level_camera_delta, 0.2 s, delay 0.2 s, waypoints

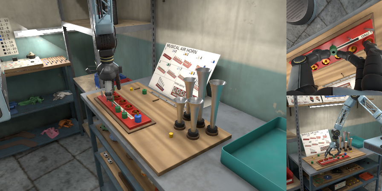R -176 427 938, -1 100 8, -3 -8 100, 16, tips 0 -23 158, 30 96 176, 0 17 161, -30 96 176. Base. Camera 523, -2 42 91, 100 4 0

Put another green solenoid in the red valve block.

R501526500500500499486t500506497i500500500m500492496r500501500 B500500500
